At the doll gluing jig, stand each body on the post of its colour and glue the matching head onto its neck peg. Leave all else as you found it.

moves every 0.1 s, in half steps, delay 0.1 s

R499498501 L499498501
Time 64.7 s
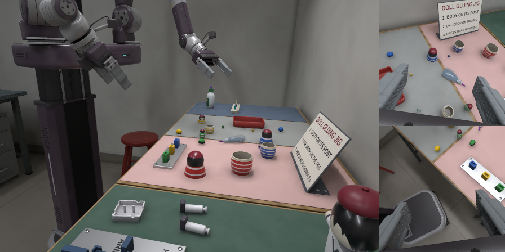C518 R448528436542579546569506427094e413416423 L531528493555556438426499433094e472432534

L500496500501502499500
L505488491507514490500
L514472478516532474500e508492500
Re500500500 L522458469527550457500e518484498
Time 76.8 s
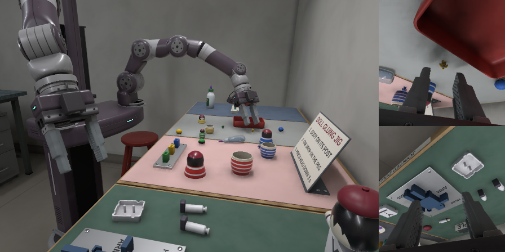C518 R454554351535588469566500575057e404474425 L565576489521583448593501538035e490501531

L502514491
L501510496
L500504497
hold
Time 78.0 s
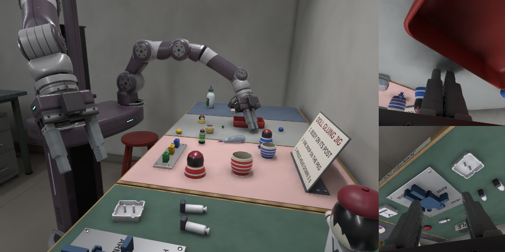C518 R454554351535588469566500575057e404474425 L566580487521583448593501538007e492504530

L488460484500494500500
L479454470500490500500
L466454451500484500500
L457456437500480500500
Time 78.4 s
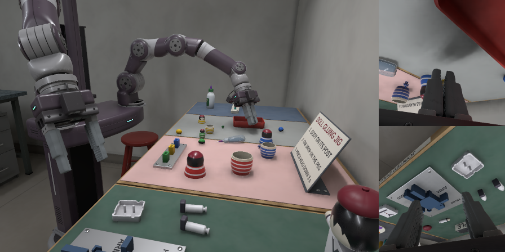C518 R454554352535588469566500575057e404474425 L563573483523583449591500542007e488498528

L448458429500478500500
L444462428499478501500
L439474430499476501500
L435486431499474501500
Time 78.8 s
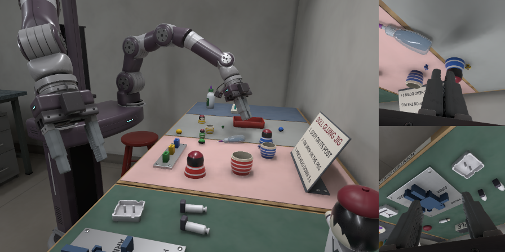C518 R454554351535588469566500575057e404474425 L553564468531583454583500556007e476489522

L430494432499474501500
L427496435499474501500
L423498439499474501500
L422498443499474501500
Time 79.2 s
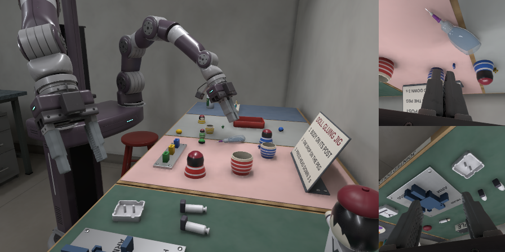C518 R454554351535588469566500575057e405474425 L538562453540583461570500572007e466484515

L418500448499472501500
L415498451499472501500
L414498455499472501500
L413498460499472501500
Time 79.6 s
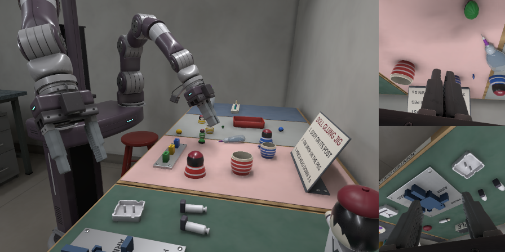C518 R454554351535588469566500575057e405474425 L520562441547583470554500584007e456483509

L412500464499472501500
L413502468499474501500
L422508476499476501500
L437512484500480503500
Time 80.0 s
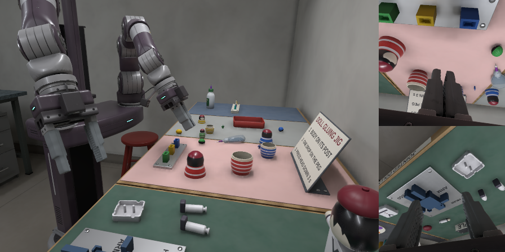C518 R454554351535588469566500575057e405474425 L501562432553583480535500594007e447486503

L453512490500486503500
L470510495499492501500
L486506498
L496500502
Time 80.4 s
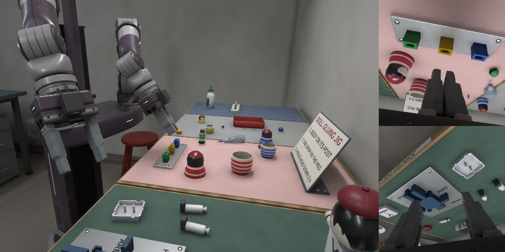C518 R454554351535588469566500575057e405474425 L490565429554583486524500597007e443488498

hold
hold
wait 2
L502498504
hold
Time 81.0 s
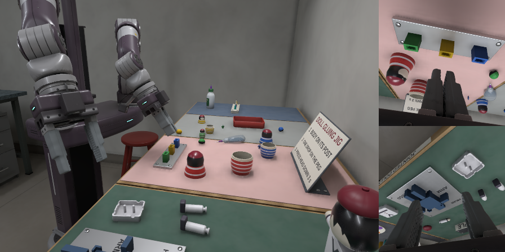C518 R454554351535588469566500575057e405474425 L489565428554583486524500597007e443488498

hold
L511492512500504500527
L523482523500508500500
L535478536500514500500
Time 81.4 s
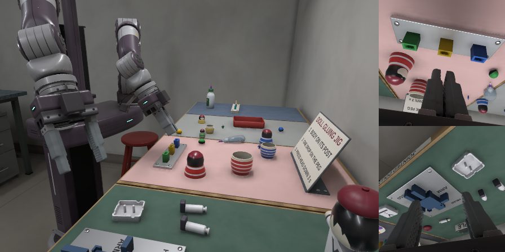C518 R454554351535588469566500575057e405474425 L490564429554583485525500597007e443488499

L544476547500518500500
L551472559500522500500
L555470568501526499500
L552470574501528499500
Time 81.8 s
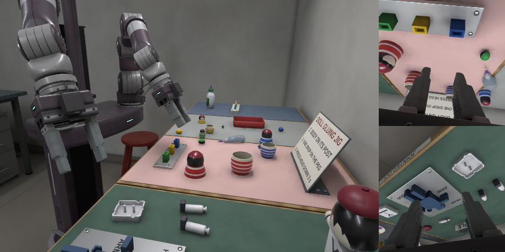C518 R454554351535588469566500575057e405474425 L500559439551583478538501592034e446482510

L550470577501528499500
L548468578503530500500
L543468578503530500500
L535472572501526499500
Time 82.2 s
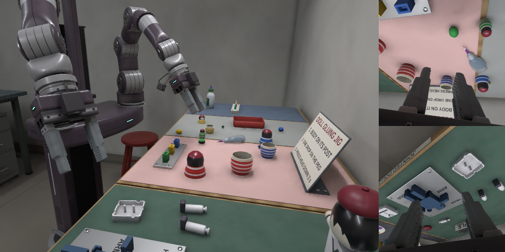C518 R454554351535588469566500575057e405474425 L511553455545583468558500581034e447474523

L526478564501520499500
L517484547501516501500
L512486532501512501500
L505492518
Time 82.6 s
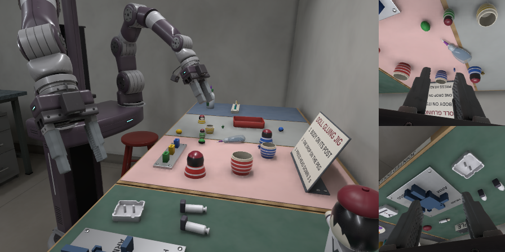C518 R454554351535588469566500575057e405474425 L517548469538583460571501571034e446471531

hold
hold
hold
hold
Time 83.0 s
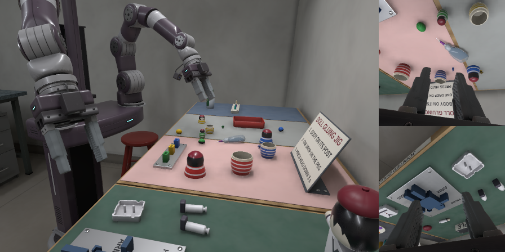C518 R454554351535588469566500575057e405474425 L518547471537584460572501569034e446471532

L513504498500498500518
Re500502500 L529512494499496499500e529498480
Re500504500 L545518489499492499500e542498471
L557522487499488499500e548510468
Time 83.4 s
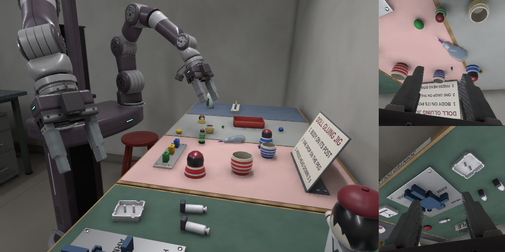C518 R454554351535588469566500575057e405474425 L521549470538584460571501570052e449471530

L570528485498486496500e555522466
L578530484498486496500e560530463
L583530485497486497500e565534464
L584532490497484497500
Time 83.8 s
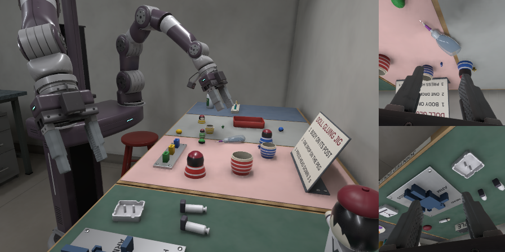C518 R454554351535588469566500575057e405474425 L536555466543583464564500576052e461475522

L586532491498484496500
L583530494498484496500
L573526496498486496500
L561522498498490496500
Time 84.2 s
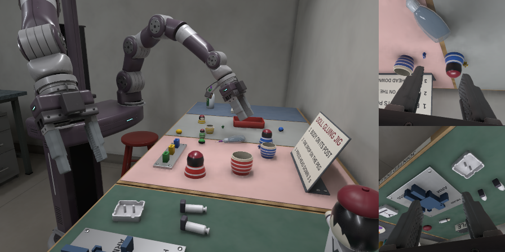C518 R454554351535588469566500575057e404474425 L555563463547582468555500584052e475484515

L545516500497492497500
L530512503497494497500
L516504501
hold
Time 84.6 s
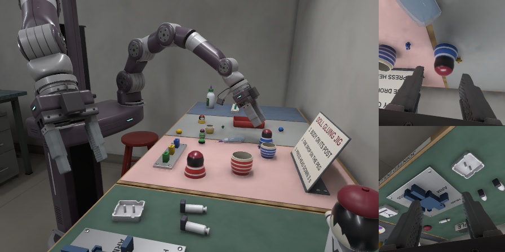C518 R454554351535588469566500575057e404474425 L566567463550581470550501587052e482491512

L499498501
hold
L500500503
L504510498
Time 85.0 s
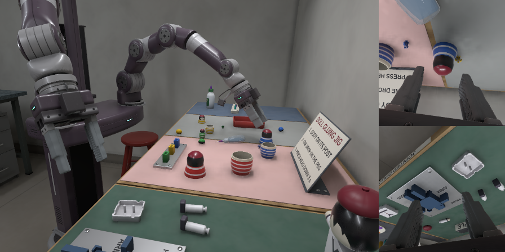C518 R454554351535588469566500575057e404474425 L566567463551581470549501587052e482491512

L511522494503498500500
L515528492
L515526492
L512522495499500499500
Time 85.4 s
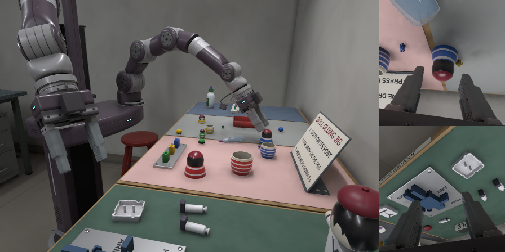C518 R454554351535588469566500575057e404474425 L569572461551581472549499587052e485495510

L510516498
L506510500
L503504500
hold
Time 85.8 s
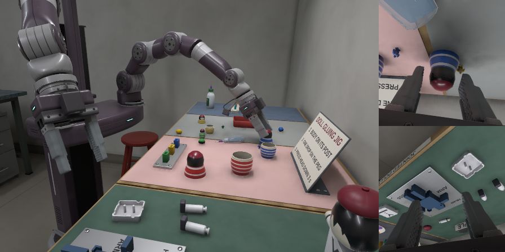C518 R454554351535588469566500575057e404474425 L571576460551581472549500587052e487499509

hold
L499498501500500500497
hold
hold
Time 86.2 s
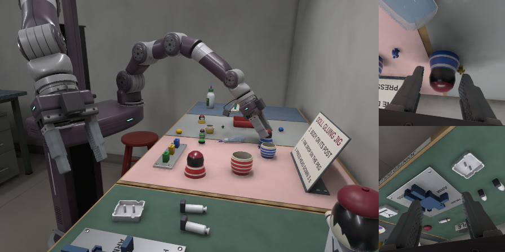C518 R454554351535588469566500575057e404474425 L571576460551581472549500587051e488499509

L499498501500500500497
hold
L499498501500500500497
hold
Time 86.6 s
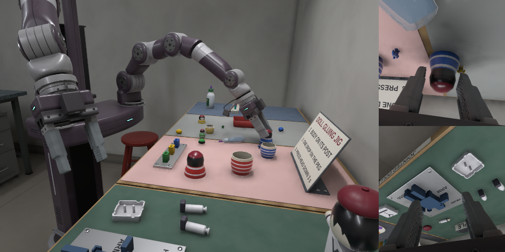C518 R454554351535588469566500575057e404474425 L571577460551581472549499587046e488499509

L499498501499500499497
hold
L500498503500500500497
hold
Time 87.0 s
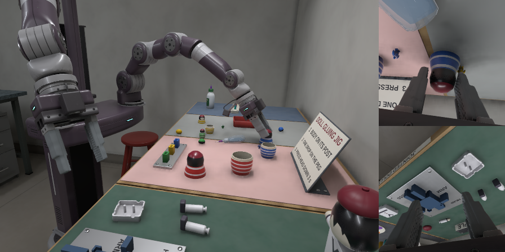C518 R454554351535588469566500575057e404474425 L571576460552581471549500587040e487499509

L499498501500500500497
hold
hold
hold
